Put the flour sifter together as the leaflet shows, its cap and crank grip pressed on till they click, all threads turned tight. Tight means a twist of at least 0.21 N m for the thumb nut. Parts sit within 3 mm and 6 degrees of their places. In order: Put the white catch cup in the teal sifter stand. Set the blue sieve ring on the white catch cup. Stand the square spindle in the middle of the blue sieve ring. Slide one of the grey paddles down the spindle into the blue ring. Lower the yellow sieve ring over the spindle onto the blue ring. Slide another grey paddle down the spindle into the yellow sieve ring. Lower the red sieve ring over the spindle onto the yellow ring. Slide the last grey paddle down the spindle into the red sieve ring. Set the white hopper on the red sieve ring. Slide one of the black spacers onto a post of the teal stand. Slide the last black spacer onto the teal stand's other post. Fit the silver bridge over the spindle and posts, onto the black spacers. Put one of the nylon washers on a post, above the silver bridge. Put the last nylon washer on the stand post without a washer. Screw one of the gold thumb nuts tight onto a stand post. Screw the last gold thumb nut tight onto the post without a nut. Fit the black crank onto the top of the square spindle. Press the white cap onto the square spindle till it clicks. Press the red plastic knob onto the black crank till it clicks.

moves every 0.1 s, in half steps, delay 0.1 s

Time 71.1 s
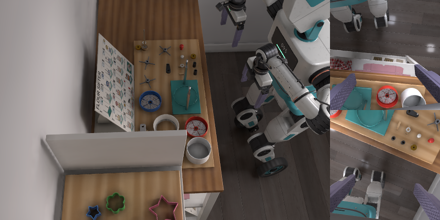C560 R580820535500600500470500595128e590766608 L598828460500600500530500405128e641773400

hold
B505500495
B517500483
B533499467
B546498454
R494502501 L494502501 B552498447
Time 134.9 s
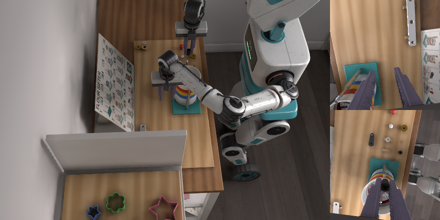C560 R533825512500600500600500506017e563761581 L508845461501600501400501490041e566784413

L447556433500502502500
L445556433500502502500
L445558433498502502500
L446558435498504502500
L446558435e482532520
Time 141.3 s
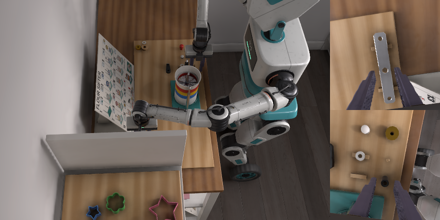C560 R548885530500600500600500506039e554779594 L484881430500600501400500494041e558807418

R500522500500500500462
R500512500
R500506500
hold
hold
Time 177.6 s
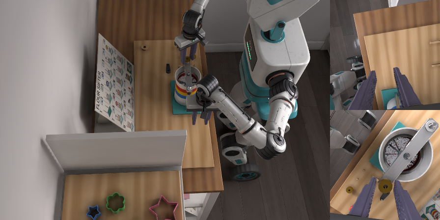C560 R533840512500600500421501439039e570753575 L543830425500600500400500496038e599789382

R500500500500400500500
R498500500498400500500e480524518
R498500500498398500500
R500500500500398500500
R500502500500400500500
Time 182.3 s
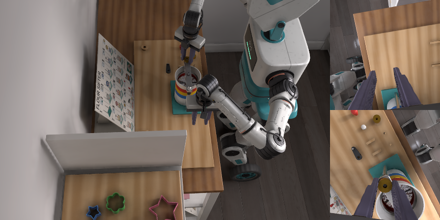C560 R533840512500600500576500436029e558768583 L543830425500600500400500496038e599789382

R502500502500600500500
R502500502500602500500
R502500502500602500500
R502500500500600500500e525470484
R502500500500600500500
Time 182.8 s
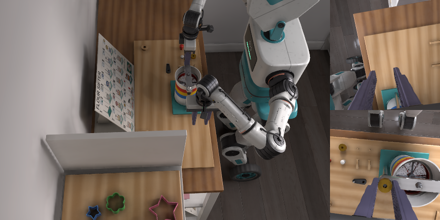C560 R533840512500600500490500401029e563761580 L543830425500600500400500496038e599789382

R502500500500602500500
R502500500500602500500
R502500500500600500500
R502500500500600500500e532470473
R502500498500594500510
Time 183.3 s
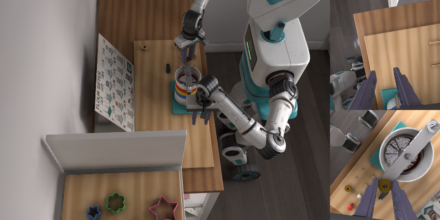C560 R533841513500600500412500452029e569754575 L543830425500600500400500496038e599789382

R502500498500558500509
R502500498500520500500
hold
R500498500 L500500500
hold
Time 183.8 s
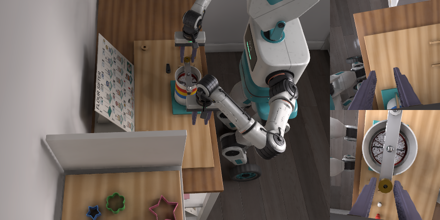C560 R533841512500600500400500496038e574750571 L543830425500600500400500496038e599789382

R498500500498492500500
R500500500500456500500
R500500500500418500500
R500500500500402500500
R500502500500400500500
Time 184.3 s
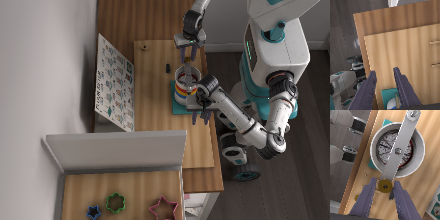C560 R533840512500600500411500455038e569754575 L543830425500600500400500496038e599789382

R500500500500400500500
R500500500500398500500
R498500500500398500500e479524516
R500500500500400500500
R500500500500400500500
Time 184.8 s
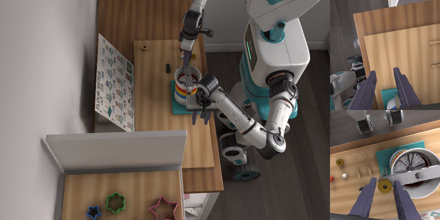C560 R533840512500600500477500403038e564760580 L543830425500600500400500496038e599789382

R500502500500398500500
R500500500500398500500
R500500500500400500500e485524509
R500502500500400500500
R500500500500398500500
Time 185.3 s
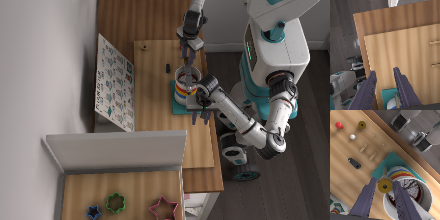C560 R533840512500600500568500426038e558767583 L543830425500600500400500496038e599789382

R500500500500398500500
R500500500500400500500e488520503
R502500500500400498500
R502500500500398500500
R500502500500398500500
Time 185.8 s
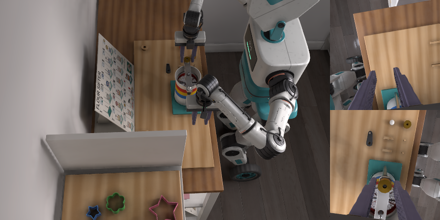C560 R533840512500600500599500514038e554774585 L543830425500600500400500496038e599789382

R498502500502400500500e490518499
R500500500502400500500
R502500500500398500500
R500500500500398500500
R498500500500400500500
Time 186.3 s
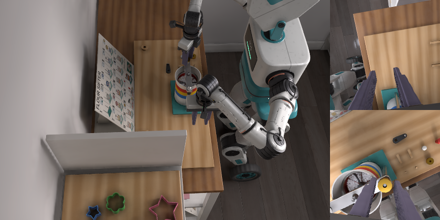C560 R533840512500600500544500590038e551781585 L543830425500600500400500496038e599789382

R500500500500400500500e494514499
R500500500500398500462
R500500500502398500500
R500502500502406500500
R500500500500442500500
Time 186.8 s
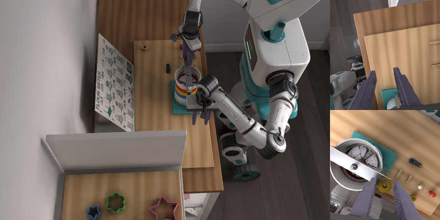C560 R533840512500600500451500587038e549786585 L543830425500600500400500496038e599789382

hold
hold
R500500500500500500500
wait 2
R500500500500544500500
R500500500500586500500e508480503
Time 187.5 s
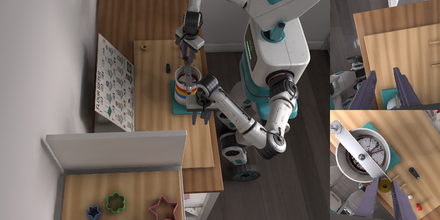C560 R533840512500600500433500575029e548787585 L543830425500600500400500496038e599789382

R500500500500600500500
R500500500500602500500
R500500500500602500500
R500500500500600500500
R500500500500600500500e510476499
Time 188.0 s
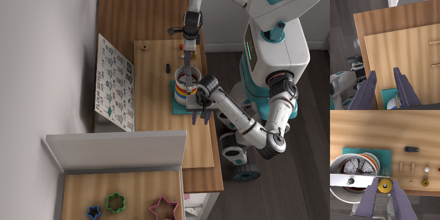C560 R533841512500600500513500599029e550783585 L543830425500600500400500496038e599789382

R500500500500602500500
R500500502500602500500
R500500502500602500500
R500500502500602500500e514472497
R500500502500600500500
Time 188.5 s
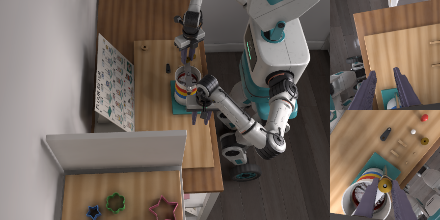C560 R533841512500600500589500545029e553777585 L543830425500600500400500496038e599789382

R500500502502600500500
R500500502502602500500
R502500502500602500500
R502500502500602500500e517470492
R502500502502602500500
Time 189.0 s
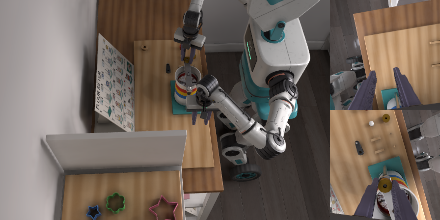C560 R533841512500600499588500452029e556771584 L543830425500600500400500496038e599789382

R502500502502600500500
R502500502500600500500
R502500502500602500500e521470486
R502500502500602500500
R502500500500600498500
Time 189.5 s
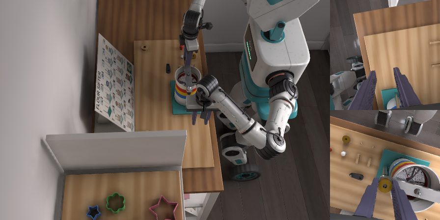C560 R533841512500600500509500400029e561763582 L543830425500600500400500496038e599789382

R502500500500600498500
R502500500500602500500
R502500500500602500500e530468477
R502500500500600500500
R502500500500600500500
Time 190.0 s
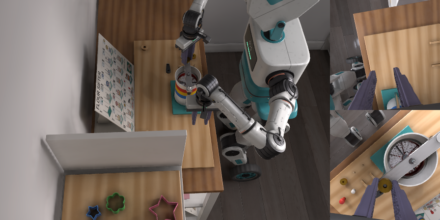C560 R533841512500600500423500436029e568755577 L543830425500600500400500496038e599789382

R502500500500594500510
R502500500502558500500
R502500500502520500500
hold
R498500500500492500500
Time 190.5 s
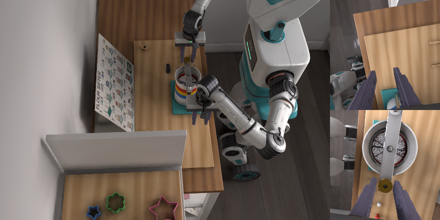C560 R533841512500600500400500496039e573750572 L543830425500600500400500496038e599789382

R498500500500456500500
R500500500500418500500
R500500500500400500500
R500500500500398500500
R500500500500400500500
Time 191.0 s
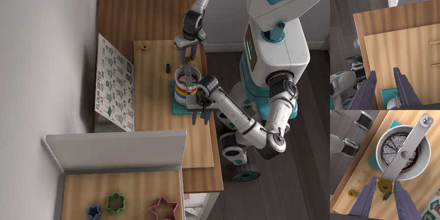C560 R533841512500600500416500446039e569754576 L543830425500600500400500496038e599789382

R500500500500400500500e477524516
R500500500500398500500
R500500500500398500500
R500500500500400500500
R500500500500400500500
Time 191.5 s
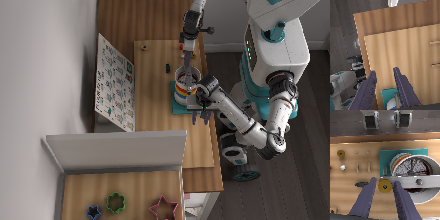C560 R533841512500600500497500400039e562762581 L543830425500600500400500496038e599789382

R500500500500398500500e485524508
R500502500500398500500
R500500500500400500500
R500500500500400500500
R500500500500400500500e486522503
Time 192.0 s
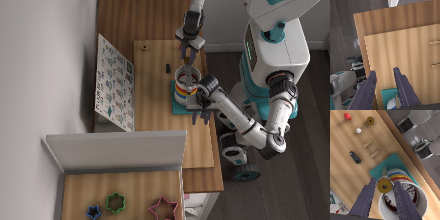C560 R533841512500600500581500441039e557769584 L543830425500600500400500496038e599789382

R500502500500398500500
R500500500500398500500
R500500500502400500500
R500500500502400500500e490518499
R500500498500398500500
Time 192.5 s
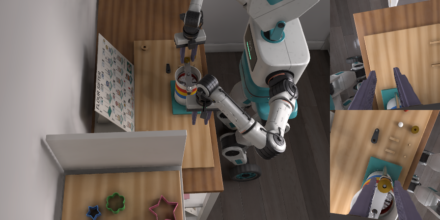C560 R533841512500600500594500533039e553776585 L543830425500600500400500496038e599789382

R500500500500398500500
R500502500500400498500
R500502500500400500500e492518499
R500500500500398500500
R500498502502398500500
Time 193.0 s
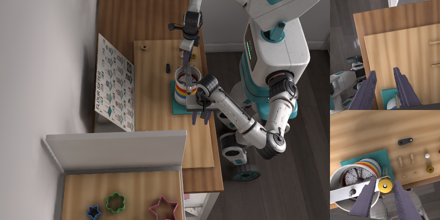C560 R533841512500600500517501599039e550783585 L543830425500600500400500496038e599789382

R500500500500400500462
R500500498500400500500e496512498
R500502500500406500500
R500500500500442500500
R500500500500480500500
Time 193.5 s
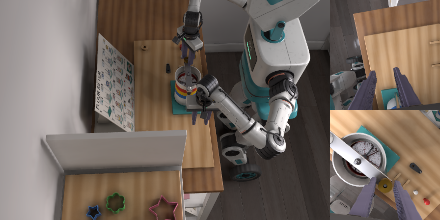C560 R533841512500600500437500578035e549787585 L543830425500600500400500496038e599789382

hold
hold
R500500500
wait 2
R500500500500542500500
R500500500500586500500
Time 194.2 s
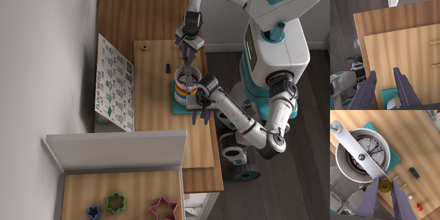C560 R533841512500600500430500572028e548787585 L543830425500600500400500496038e599789382

R500500500500600500500
R500500500500602500500e508478501
R500500500500602500500
R500500500500602500500
R500500500500602500500
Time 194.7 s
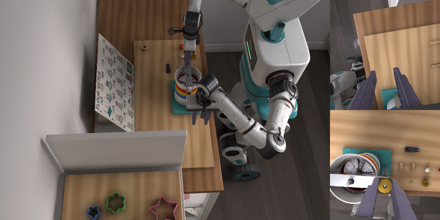C560 R533841512500600500513500599027e550783585 L543830425500600500400500496038e599789382

R500500500500600500500e510476499
R500500500500600500500
R500500502500602500500
R500500502500602500500
R500500502500602500500e514474497
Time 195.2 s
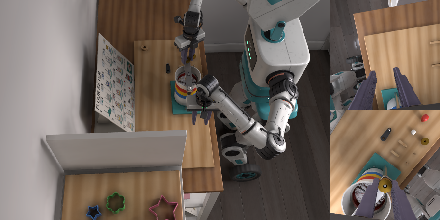C560 R533841512500600500593500536027e553776585 L543830425500600500400500496038e599789382

R500500502500600500500
R500500502500600500500
R502500502500602500500
R502500502500602500500e517470492
R502500502500602500500
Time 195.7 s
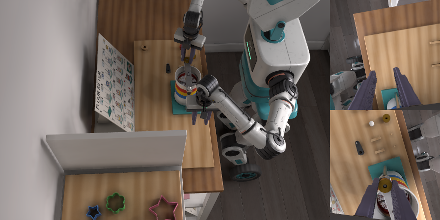C560 R533841512500600500588500452027e556771584 L543830425500600500400500496038e599789382

R502500502500602500500
R502500502500600498500
R502500500500600498500e519472488
R502500500500602500500
R502500500500602500500
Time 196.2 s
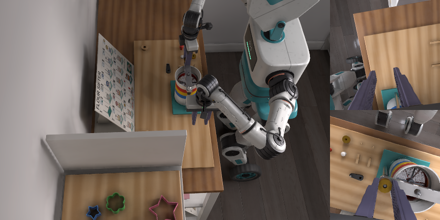C560 R533841512500600500510500400027e561763582 L543830425500600500400500496038e599789382

R502500500500600500500
R502500500500600500500
R502500500500602500500e528470479
R502500500500602500500
R502500500500600500500
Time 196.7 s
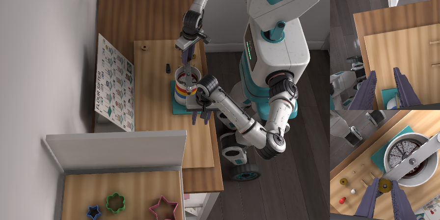C560 R533841512500600500423500436027e567756577 L543830425500600500400500496038e599789382

R502500500500594500511
R502500500500558500500
R500500500500520500500
hold
hold
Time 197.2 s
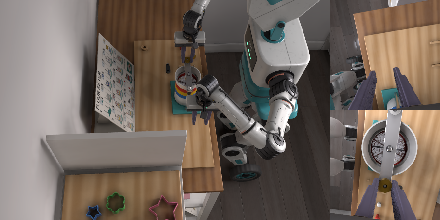C560 R533841512500600500400500496038e572751573 L543830425500600500400500496038e599789382

hold
R500500500500492500500
R500500500500456500500
R500500500500416500500
R500500500500400500500
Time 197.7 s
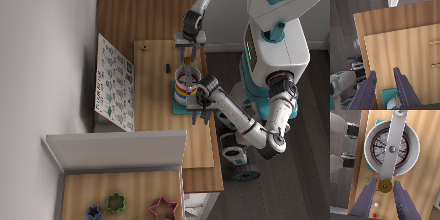C560 R533841512500600500402500482038e571752574 L543830425500600500400500496038e599789382

R500500500500398500500e476524520
R500500500500398500500
R500500500500398500500
R500500500500398500500
R500500500500398500500
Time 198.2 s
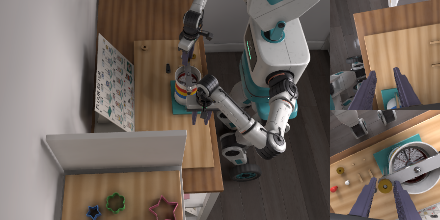C560 R533841512500600500460500408038e564760580 L543830425500600500400500496038e599789382

R500500500500398500500e483524510
R500500500500398500500
R500500500500398500500
R500502500500398500500
R500502500500398500500
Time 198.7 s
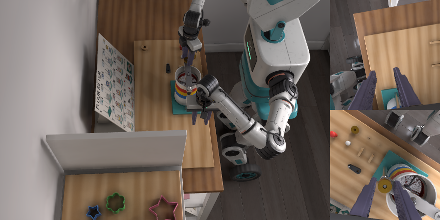C560 R533841512500600500562500422038e557769584 L543830425500600500400500496038e599789382

R500500500500398500500e486522505
R500500500500398500500
R500500500500398500500
R500500500500398500500
R500500500500398500500e490520501
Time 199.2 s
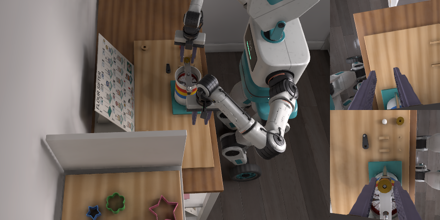C560 R533841512500600500600500498038e554775585 L543830425500600500400500496038e599789382

R500502500502398500500
R500500500500398500500
R500500500500398498500
R500500500500398500500e492516499
R500500498500398500500
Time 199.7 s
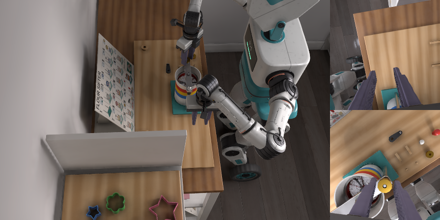C560 R533841512500600500557500582038e551781585 L543830425500600500400500496038e599789382

R500500500502398500500
R500502500502398500500
R500502500500398500462
R500500500500398500500e496514500
R500500502500404500500
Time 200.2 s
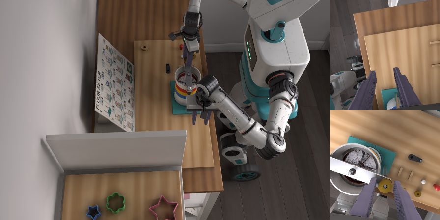C560 R533841512500600500464500593038e549787585 L543830425500600500400500496038e599789382

R500500500500440500500
R500500500500480500500
hold
hold
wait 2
R500500500500544500500
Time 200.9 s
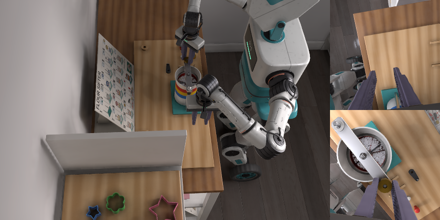C560 R533841512500600500426500567028e548788585 L543830425500600500400500496038e599789382

R500500500500588500500
R500500500500602500500e508478503
R500500500500602500500
R500500500500602500500
R500500500500602500500
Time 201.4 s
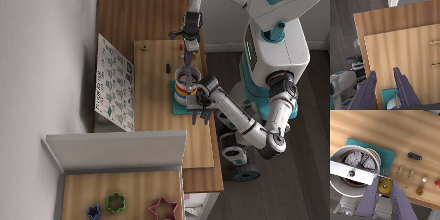C560 R533841512500600500489500599028e549785585 L543830425500600500400500496038e599789382

R500500500500602500500
R500500500500602500500e510474501
R500500500500602500500
R500500500500602500500
R500500500500602500500
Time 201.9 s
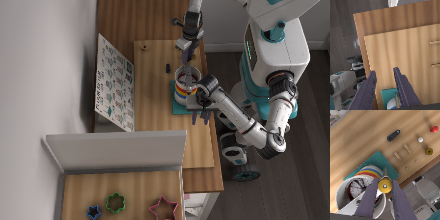C560 R533841512500600500576500565028e552779585 L543829425500600500400500496038e599789382

R500500502500602500500e514474497
R500500502500602500500
R500500502500602500500
R502500502500602500500
R502500500500602500500
